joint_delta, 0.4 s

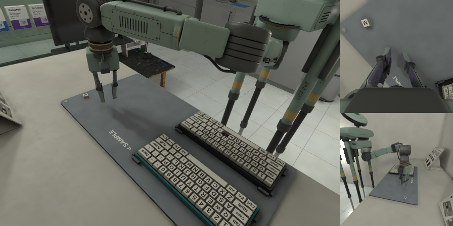R joints -22 107 90 85 -107 -92 46, 748 -208 62, -1 1 -100, -95 33 1, 26. Torso joints 618. Camera 949 334 440, -51 -59 -62, -79 60 8

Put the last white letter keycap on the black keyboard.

R660490547301506494403500
